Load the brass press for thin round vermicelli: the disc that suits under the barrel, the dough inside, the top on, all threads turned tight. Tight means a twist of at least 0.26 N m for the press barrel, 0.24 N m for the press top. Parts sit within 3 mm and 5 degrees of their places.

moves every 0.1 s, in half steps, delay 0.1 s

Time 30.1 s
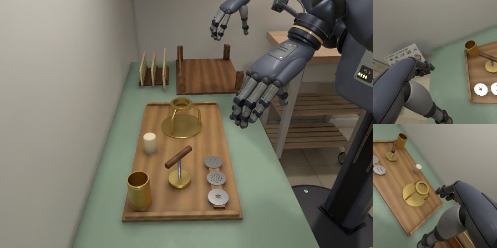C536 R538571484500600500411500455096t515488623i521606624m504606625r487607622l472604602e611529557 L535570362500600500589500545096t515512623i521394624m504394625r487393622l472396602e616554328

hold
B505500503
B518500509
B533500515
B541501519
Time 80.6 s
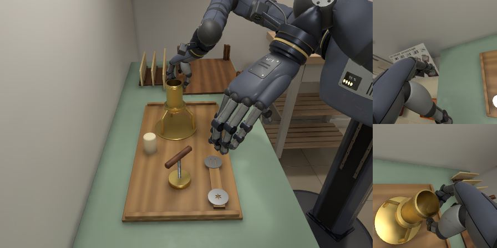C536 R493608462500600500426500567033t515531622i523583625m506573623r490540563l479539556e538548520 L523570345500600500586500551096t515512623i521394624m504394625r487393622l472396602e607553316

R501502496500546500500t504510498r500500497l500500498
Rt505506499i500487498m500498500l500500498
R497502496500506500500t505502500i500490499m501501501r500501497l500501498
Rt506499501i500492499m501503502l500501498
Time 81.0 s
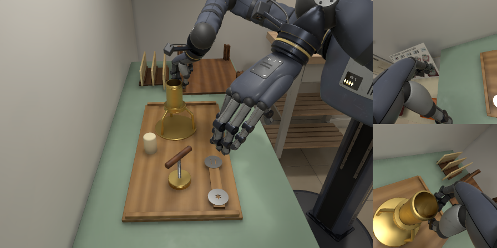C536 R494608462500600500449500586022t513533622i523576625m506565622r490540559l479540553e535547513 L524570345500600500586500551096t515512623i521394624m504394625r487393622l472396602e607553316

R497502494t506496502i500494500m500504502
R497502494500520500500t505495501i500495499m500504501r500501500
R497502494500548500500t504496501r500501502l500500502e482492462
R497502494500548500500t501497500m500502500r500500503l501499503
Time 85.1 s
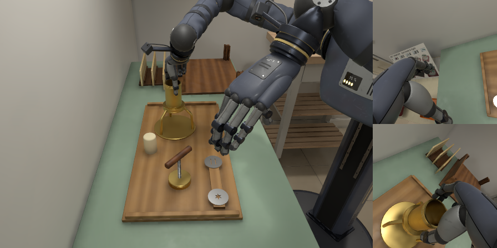C536 R487607459500600500471500596072t515503624i524590625m506590626r490541566l478539560e531545504 L523570345500600500586500551096t515512623i521394624m504394625r487393622l472396602e607553316

R502500502500412500500
R500500502500406500500
R500500500498406500500
R502500500498406500500
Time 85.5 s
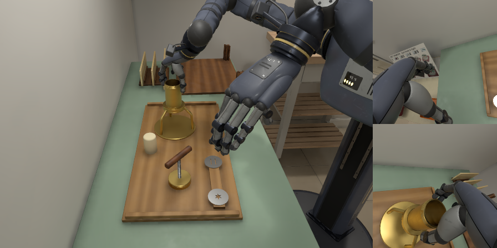C536 R487607459501600500420500561072t515503624i524590625m506590626r490541566l478539560e537549518 L524570345500600500586500551096t515512623i521394624m504394625r487393622l472396602e607553316

R500498500500406502500
R500500500500406500500
R500500500500406500500t500502500i500498500m500499500
R500500502498408500500t500510500i500495500m500495499r500500499l501501498
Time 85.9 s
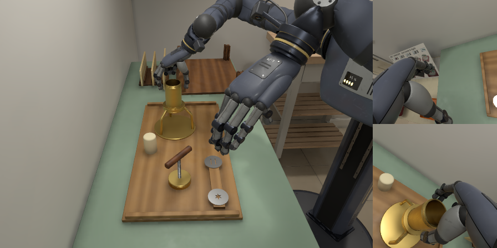C536 R487607459500600501400501493072t515503624i524590625m506590626r490541566l478539560e547559533 L523570345500600500586500551096t515512623i521394624m504394625r487393622l472396602e607553316

R500500502498418498500t500503500i500498500m500499500r500500501l501500500
R500500500498436498500t500511500i500493500m500494499r500500499l500500499
R498498500498458500500t500497500i500501500m500500501r500500501l500500501
R498500500498480500500
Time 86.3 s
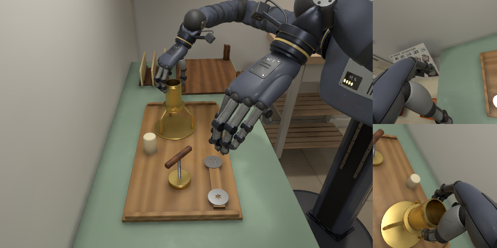C536 R487607459500600500422500437062t515510625i524586625m506587625r490540566l479539559e553564539 L523570345500600500586500551096t515512623i521394624m504394625r487393622l472396602e607553316

R500500500i500503500m500502500
hold
hold
hold
R502502500t500502500i500497500m500498500
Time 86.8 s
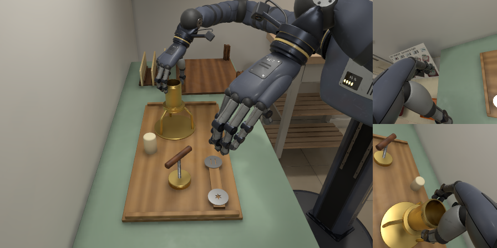C536 R487607459500600500428500430066t515506624i524587625m506587625r490540566l479539560e553564539 L523570345500600500586500551096t515512623i521394624m504394625r487393622l472396602e607553316

Rt500511500i500489500m500489500
R502500500502500500500t500512500i500488500m500488500
Rt500501500i500499500m500499500
Rt500504499i499498499m500499499r500500499l500500499
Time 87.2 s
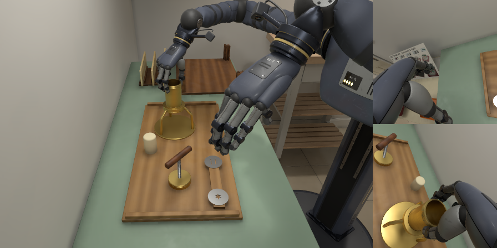C536 R487607459500600500428500430053t515513625i524580626m506581626r490540566l479539560e553564539 L523570345500600500586500551096t515512623i521394624m504394625r487393622l472396602e607553316

R502500502500504500500t501515498i499494499m500494498r500500497l500500497
R502502500500522500500t502523496i499489499m500489498
R500504500500542500500r500500497l501500497
R500504500500552500500t504524495i498485498m500486497r499500497l501501497
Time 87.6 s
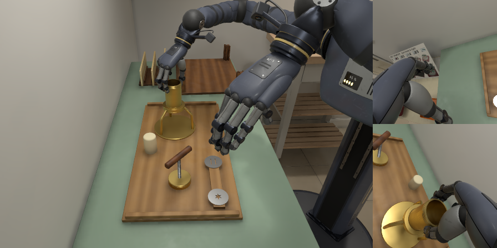C536 R487607459500600500421500439051t512515624i525580625m506581625r491540563l479539557e553564539 L524570345500600500586500551096t515512623i521394624m504394625r487393622l472396602e607553316

R498506502500550500500t508523496m499485497
R500506500500532500500t511523496r500500497l500500498
Rt514523496l500500498
R502504500500504500500t515524496m500487497r500501497l500500498
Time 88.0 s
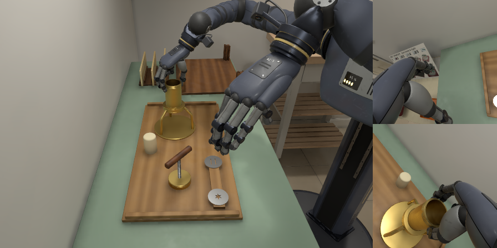C536 R487608459500600500407500463049t507516623i525579625m506580625r490540560l479540554e552563537 L523570345500600500586500551096t515512623i521394624m504394625r487393622l472396602e607553316

hold
R502504498500504500500t517524496r500501498l500501498
R502506498500518500500
R504506497500532500500t518525495i496485498r500501499l500501499e488482486
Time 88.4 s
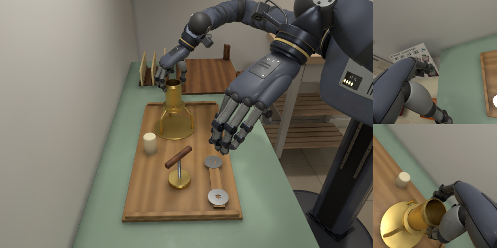C536 R487608459500600500406500465049t508516624i525579625m506579625r490541557l478541552e551563537 L523570345500600500586500551096t515512623i521394624m504394625r487393622l472396602e607553316

R504504497500524498500
Rt520525495m499488497r499501499
R502504498500506500500
hold
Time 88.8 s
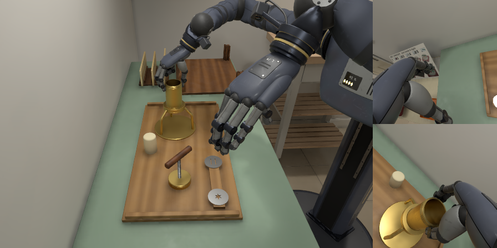C536 R487608460500600500403500477049t511515624i524580625m506577625r490542556l478541551e550561536 L523570345500600500586500551096t515512623i521394624m504394625r487393622l472396602e607553316

Rm500491498l500501500
Rt513519497i498488499m500493499
R501502494500500500500t504506500i499496500m500498500l501500500
R501500494t500499500i500501500m500501500l500499500
Rt500498500i500502500m500502500
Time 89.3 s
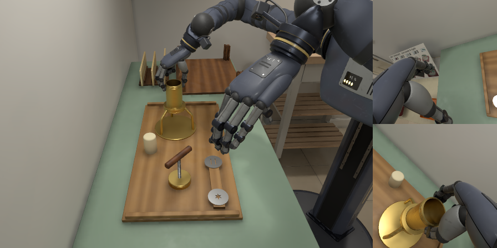C536 R487608460500600500403500477049t511515624i523580626m506577625r490542556l478542551e550561536 L524570345500600500586500551096t515512623i521394624m504394625r487393622l472396602e607553316

Rt501497500i500503500m500503500
Rt501497500i500504500m500504500
R500500498500498500500t503495500i500504500m500506500r500500503l501499504
R501498496500486500500t503496500i500502500r500499504l501499503
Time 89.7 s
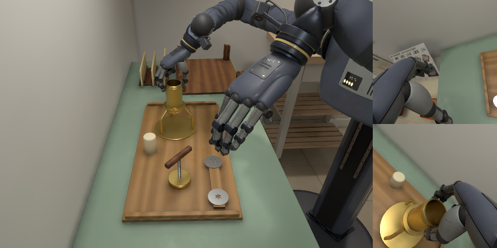C536 R487608459500600500403500478057t511510624i523584626m505581625r490542556l477541551e550561536 L524570345500600500586500551096t515512623i521394624m504394625r487393622l472396602e607553316

R503494495500472500500t503498500m501503500r500498507l501499506
R504494497500466500500t502500500
R502498500500464500500t501506501i500497500m501496501r500499506l501499505
R502500500500464500500t501512501i500489500m500489501
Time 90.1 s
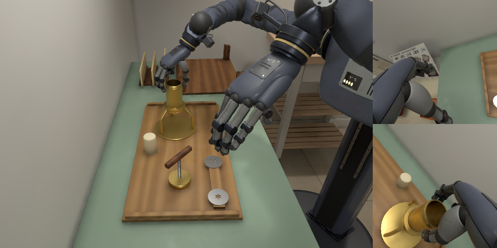C536 R487607458500600500408500461064t514507624i523586626m506586625r490540563l478540557e551562537 L523570345500600500586500551096t515512623i521394624m504394625r487393622l472396602e607553316

R500500500500466500500t500502500i501500500m500499500r500500502
R500498500500478500500t501511499i500497500m500496499r500500499l500500499
Rt501527495i499490499m500489497r500500497l501500497
Rt503540489i498481497m499482495
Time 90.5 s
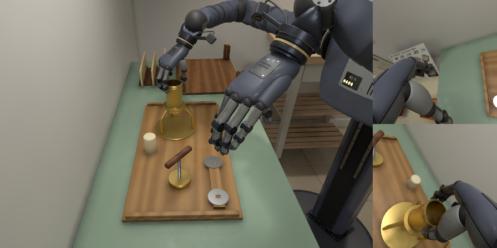C536 R487607458500600500419500441054t515513625i524582626m506582626r490540566l479539560e553564538 L523570345500600500586500551096t515512623i521394624m504394625r487393622l472396602e607553316

Rt502538489m499482495r500500497l501501497
Rt503540487i498479495m500478493r500500497
R500498498500502500500i498479496l500500498
R500500498500514500500m500478494r500500497l500500498
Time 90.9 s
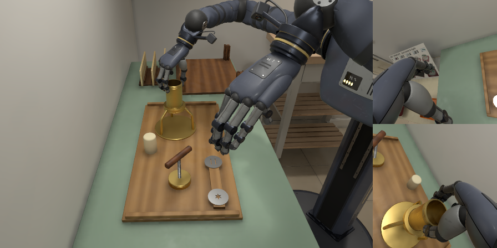C536 R488607458500600500420500440050t515516625i524580625m505581625r490540562l479540556e553564539 L523570345500600500586500551096t515512623i521394624m504394625r487393622l472396602e607553316

R500502498500526500500t502538488i498481496m500480494l500500498
R498502498500530500500t504535490i498483497m500481495r500501497l500501498
R498504500500532500500t507532492i498486498m500482496l500501498
R496504503500534500500t510530493i498488498m499484496r500501498
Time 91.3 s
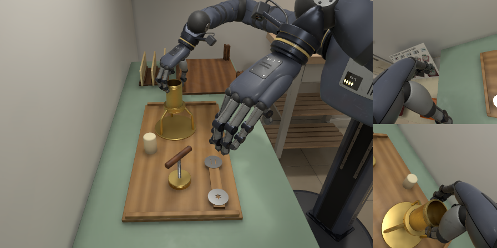C536 R488607458500600500412500453049t509515624i525578625m507580625r490540559l478540553e552563538 L524570345500600500586500551096t515512623i521394624m504394625r487393622l472396602e607553316

R496504503500532500500t513528495i497490499m498486497r500501498l500501498
R496504503500522500500t515525496i496491499
Rt516524496m499487497r500501499l500501499
R500504498t517524496m499488497r500502499
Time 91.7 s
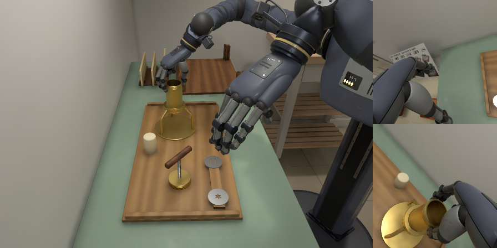C536 R487607458500600500404500471050t506515624i525578625m507580625r490542556l478541551e550562536 L524570345500600500586500551096t515512623i521394624m504394625r487393622l472396602e607553316

Rt517527495i497489498m499487497
R502504498500504500500t518533492i497485497m499484496
R501504496500518500500t518535491i497484497m499483496
R501504494500530498500t518536490
R501504494500524498500t519536491
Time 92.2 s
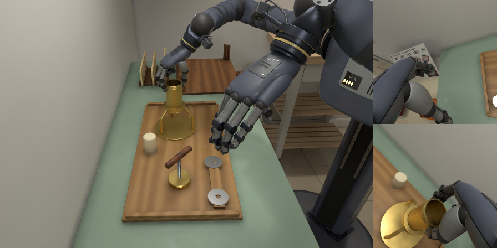C536 R487608459499600500403499476049t508515624i525579625m506579625r490543556l478542551e550561536 L523570345500600500586500551096t515512623i521394624m504394625r487393622l472396602e607553316

Rt520535491m500487496
Rt519534492m500489497
Rt513531493i498487498m500494499
Rt508530493m500497499
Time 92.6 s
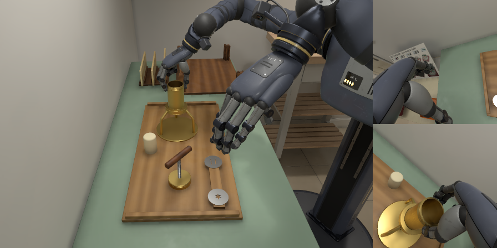C536 R488607458501600500401501485048t518513625i523578625m505573624r490543556l478542551e548560534 L524570345500600500586500551096t515512623i521394624m504394625r487393622l472396602e607553316

Rt506529494i498488498
R493506497500502502500t505528494i498489498
Rt505529494i498488498
Rt504525496i499490499
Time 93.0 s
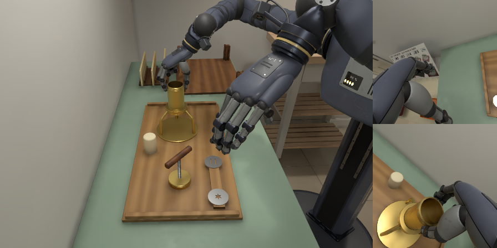C536 R488607458500600500401500486048t519513625i523579625m505573624r490543556l478542551e548560534 L524570345500600500586500551096t515512623i521394624m504394625r487393622l472396602e607553316

R494502499t502510499i500495500m500499500
R494500499t500499500i501500500m500501500
R494500499t500498500i500502500m500502500
Rt501498500i500504500m500503500
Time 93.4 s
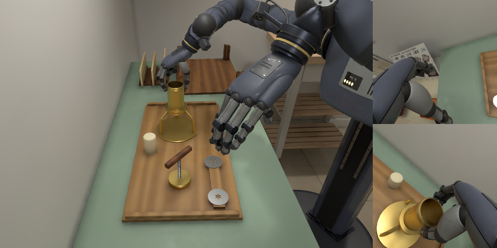C536 R488607458500600500401500486052t518510625i523579625m505574624r490543556l478542551e548560534 L524570345500600500586500551096t515512623i521394624m504394625r487393622l472396602e607553316

Rt501499500i500505500m500504500
R500500500t500497500i500507500m500509501r500498504l501499503
R503500495t498498500i500504500m501509501l500499503
R505500491t497501500i501497500m501498501r500498510l501498508e497490496
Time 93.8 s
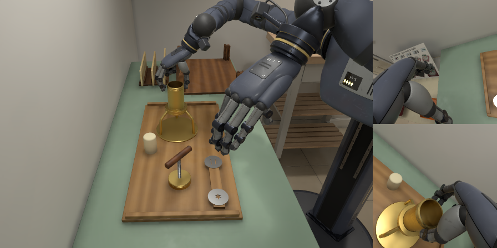C536 R487607458500600500401500486063t518506625i523586625m505582625r490542558l478541552e548560534 L524570345500600500586500551096t515512623i521394624m504394625r487393622l472396602e607553316

R506500489t497501500i501488500m501495500
R508500487t499501500
Ri500495500m500495500
Rt500507500m500497500r500500499
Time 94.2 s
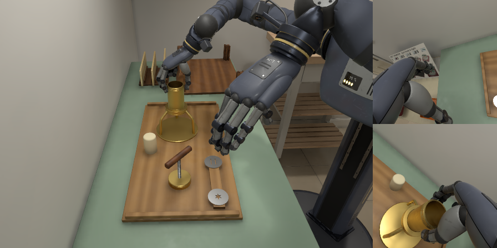C536 R488607455500600500401500486057t515507625i524578626m506579625r490541566l479539559e547558533 L523570345500600500586500551096t515512623i521394624m504394625r487393622l472396602e607553316

Rt501521499i499491499m500491498r500500497l500500498
R504500499t502534494i498484497m500484495
Rt503538491i498480496m499480494r500500497l501500497
Rr500500497
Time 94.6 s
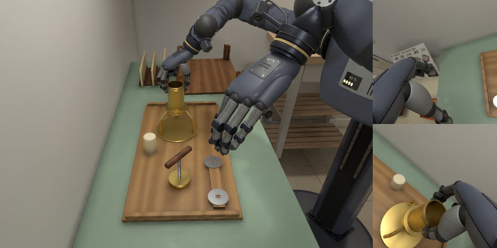C536 R489607455500600500401500486050t515513625i524577626m506578625r490541564l479539557e547558533 L523570345500600500586500551096t515512623i521394624m504394625r487393622l472396602e607553316

Rt503539489i498477494m499476492r500500497l501501498
Rt503538489r500500497l500500498
R502494500t503536491i497478495m500478494r500500497l500500498
R502488500t502533492i497480496m501480494l500500498
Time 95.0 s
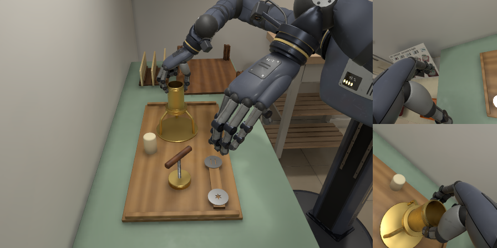C536 R489607455500600500401500486049t515513625i525576625m505577625r490540560l479540555e547558533 L523570345500600500586500551096t515512623i521394624m504394625r487393622l472396602e607553316

R502480500t502530493i498483496m501483495r500501497l500501498
R502476500t501526495i498485497m500485496l500501498
R504474499t501523496i498487497m499486496
Rt500521497i498487498r499501499l500501499
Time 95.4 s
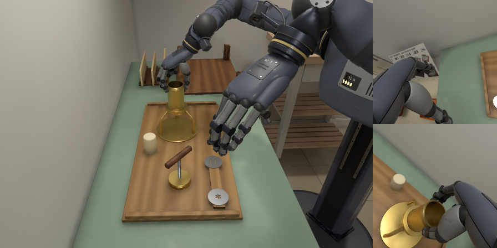C536 R488607455500600500401501486050t515512625i524576626m506578626r491541557l479541552e547558533 L523570345500600500586500551096t515512623i521394624m504394625r487393622l472396602e607553316

Rt500519497i499488498m500487496
R502486500t500521497i499487498r499501499
Rt501527495i498485497m500484495r500501499
R504486501500494500500t501530494i498483497m500482495
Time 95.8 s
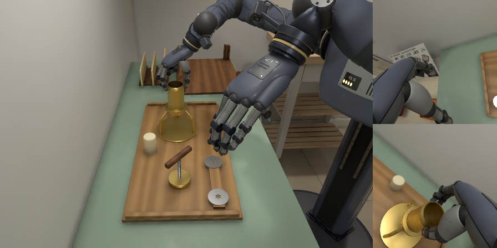C536 R488605455500600500401500486050t516512625i524576626m506578626r490542556l478542551e547558533 L523570345500600500586500551096t515512623i521394624m504394625r487393622l472396602e607553316

R507484503500486500500t501531493i498483496
R507484505500480500500
R507484507498474502500t500530494i498484497m500484495
R507484505498472502500
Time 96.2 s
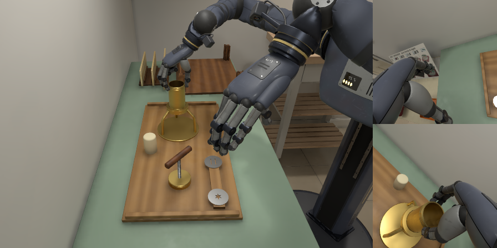C536 R489605456501600500403501475050t516511625i524575626m506577626r490543556l478542551e549559534 L523570345500600500586500551096t515512623i521394624m504394625r487393622l472396602e607553316

R509484505500472500500t499527495i498486497m500485495
R509486505500472500500t498525496i498488498m500487496
R509486505500472500500t497523496m500488496
R509488505500472500500t497522496i499489497
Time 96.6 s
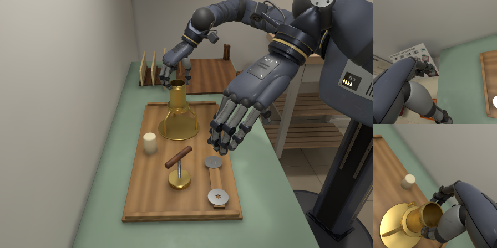C536 R490604458500600500411500455050t517511625i524576626m506576626r490543556l478542551e552563538 L523570345500600500586500551096t515512623i521394624m504394625r487393622l472396602e607553316

R509490505500472500500t496521497i499489498
R507496505500478500500t496522496i499488497
R507502503500486500500t495528494i499485497m500485495
R505508503t495532494i499484497m500484495
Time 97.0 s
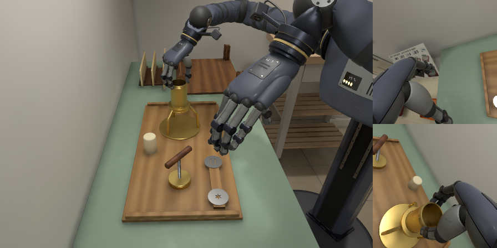C536 R491604458499600500420499441050t519511625i524576626m506576626r490543556l478542551e554565540 L523570345500600500586500551096t515512623i521394624m504394625r487393622l472396602e607553316

R504510501t494533492i499482496m500483494
R504512501
hold
hold
R505508503502510498500t495520497i499490498m500490497
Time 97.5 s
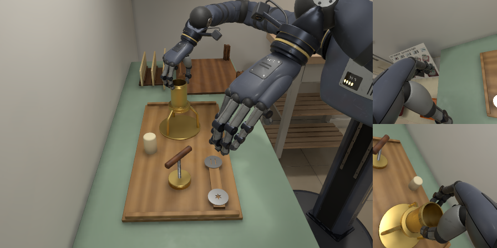C536 R491605458499600500420499440049t519511624i524576625m506576625r490543556l478542551e555565540 L524570345500600500586500551096t515512623i521394624m504394625r487393622l472396602e607553316

R507504503502522498500t499503500i500498500m500498500
R507502505502518498500t501499500i500501500m500501500
R507500505500510498500t502497500i500502500m500501500
Rt502496500i499503500m500502500
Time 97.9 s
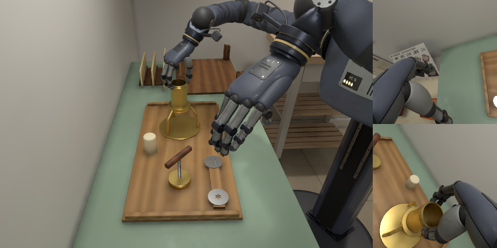C536 R491604458499600500414499449053t517510624i524578626m506579626r490543556l478542551e554565540 L523570344500600500586500551096t515512623i521394624m504394625r487393622l472396602e607553316

Rt500494500i499507500m500506500r500499501l500499501
Rt498496500i499509500m500508499r500497503l500498504
Rt497499500m500508499r500498506l500499503
R501500492i500502500m500503499l501499505
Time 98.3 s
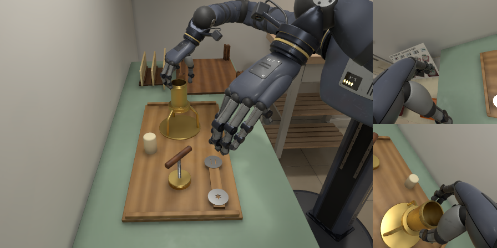C536 R492604459500600500413499451065t518505624i524585626m506586626r490541557l478540553e555565540 L523570345500600500586500551096t515512623i521394624m504394625r487393622l472396602e607553316

R503498477m500499500r500500503l501499504
R503508453500502500500r500500502l501499504
R503522431500504500500t499505500i500497500m500496500r500500504l500500503e457460460
R499536415i500496500m500495500
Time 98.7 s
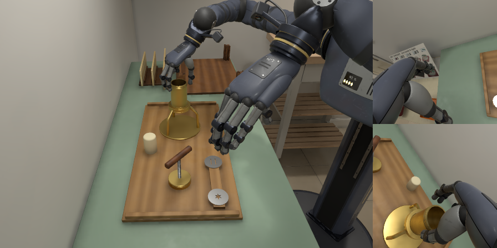C536 R492605454500600500413500451067t516506624i524588626m506588625r490540563l479539558e551562537 L523570345500600500586500551096t515512623i521394624m504394625r487393622l472396602e607553316

R488542411500504500500
R469550418500504500500t500504500
R447550431500504500500t501512499i500495499m500494499r500501498l501500498
R426548453500504500500t500503500i500499500m500498500r500501500l501500500e454490428
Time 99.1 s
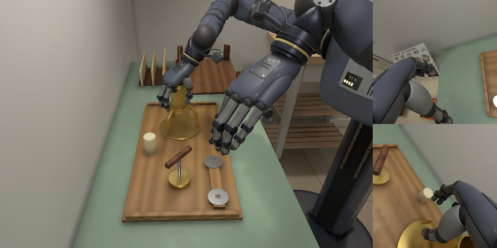C536 R490614435500600500411501454058t515511624i524584626m506583625r490540566l478539560e538554522 L524570345500600500586500551096t515512623i521394624m504394625r487393622l472396602e607553316

R416544468498504500500t500497500m500501500r500500501e461500433
R422540480498504502500l500500501e472508450
R437536487t500496500
R459530494
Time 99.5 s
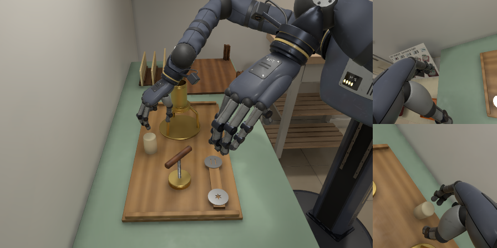C536 R473624426501600500410501456055t515513624i524583626m506582625r490540566l479539560e530553507 L523570345500600500586500551096t515512623i521394624m504394625r487393622l472396602e607553316

R477522497500502502500
R492512499
hold
hold
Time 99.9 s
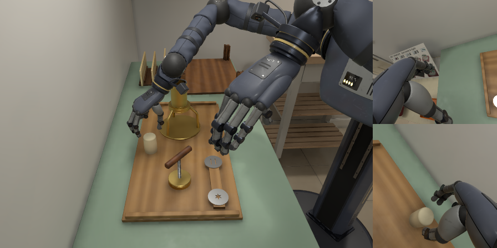C536 R467629425500600501410500457057t515511624i524583626m506583625r490540566l479539560e527556502 L523570345500600500586500551096t515512623i521394624m504394625r487393622l472396602e607553316

hold
hold
R500506502
R502516502
R502528502
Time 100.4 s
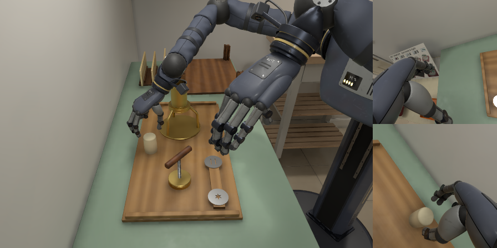C536 R467630425500600501410500457057t515511624i524583626m506583625r490540566l479539560e527556502 L523570345500600500586500551096t515512623i521394624m504394625r487393622l472396602e607553316

R502536500t500505500i500496500m500496500
R502532500t500513500i500488500m500488500
R502522500
Rt500502500i500499500m500499500
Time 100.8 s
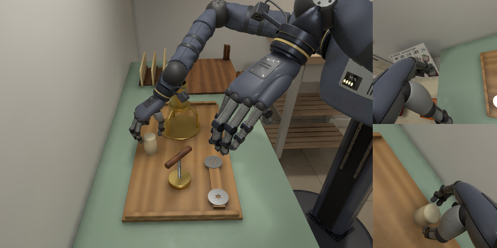C536 R468637426500600501410500457047t515516624i524578626m506578625r490540566l479539560e527559502 L523570345500600500586500551096t515512623i521394624m504394625r487393622l472396602e607553316

R500502500t500504499i500500499m500500499r500500498l500500498
Rt501508499i499497499m500497499r500500497
Rr500500497l501500497
Rt501508498i500495499m500495499r500500497
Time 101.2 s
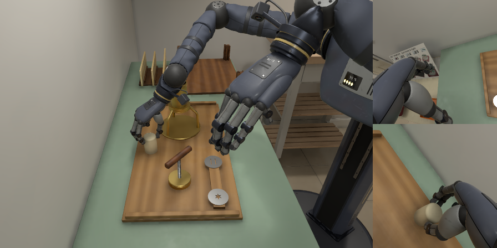C536 R468638426500600501410500457037t515522624i524574625m506574625r490540564l479539558e526560501 L523570345500600500586500551096t515512623i521394624m504394625r487393622l472396602e607553316

Rt500509498i500495499m500495499r500500497l501500497
R500498502m500495499r500500497
R502488502498502500500r500500497l500500498
R503472504498504500500r500500497l500500498e505484507
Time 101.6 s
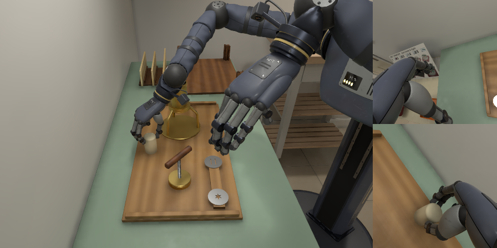C536 R468638426500600501410500457035t515523624i524573625m506573625r490540561l479539555e527560502 L523570345500600500586500551096t515512623i521394624m504394625r487393622l472396602e607553316

R505444507500508500500e508474511
R510420511500514500500r500501498l500501498e513466518
R512402514500516500500
R513394516502516500500
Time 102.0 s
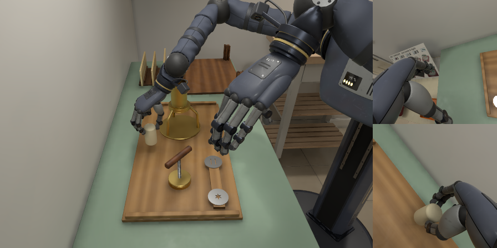C536 R469627427500600500407500463033t515524624i524572625m506572625r491540558l479540553e528555505 L523570345500600500586500551096t515512623i521394624m504394625r487393622l472396602e607553316

R515390520502518500500i500496500m500495499r499501499l500501499
R518392524500520498500e521460521
R525398533500520498500
R533406543502520500500t501508499i499496499r500502499l500501499
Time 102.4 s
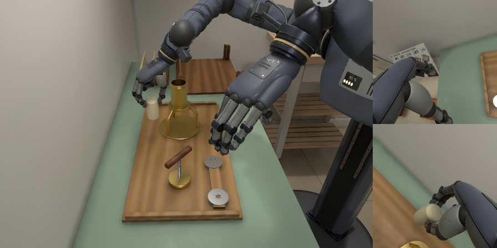C536 R472603432500600500403500476032t515524624i524571625m507572625r490541557l478541552e533547510 L523570345500600500586500551096t515512623i521394624m504394625r487393622l472396602e607553316

R546426564502520500500
R556446576500518498500
R557458580500516498500e544516564
R554468577502516500500e541518554
